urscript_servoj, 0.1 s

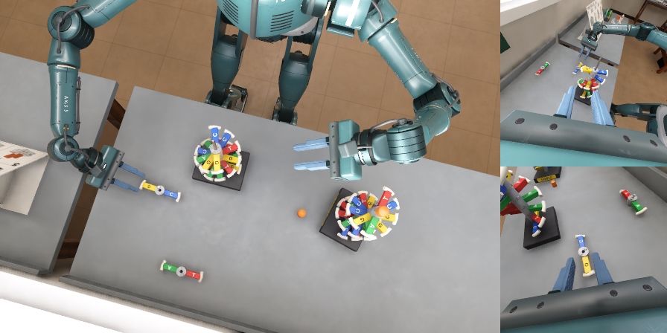R joints 76 45 -87 60 -46 67 -83, 583 -219 86, 8 75 -66, 99 -11 0, 33. L joints 68 54 -31 102 -67 84 -27, 464 186 358, 21 -79 -58, -97 -26 0, 30. Torso joints 340. Base. Camera 664 123 1110, -20 -4 -98, -27 96 1
servoj([1.3294, 0.7853, -1.5157, 1.0554, -0.8024, 1.1629, -1.4524]) # right
rq_move(179) # right
servoj([1.1893, 0.9482, -0.5472, 1.7813, -1.1702, 1.4680, -0.4627]) # left
rq_move(186) # left
set_torso([0.340])
set_base([0.000, 0.000, 0.0000])

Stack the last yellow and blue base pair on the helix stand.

servoj([1.2960, 0.7374, -1.5103, 0.9695, -0.8017, 1.2070, -1.5398]) # right
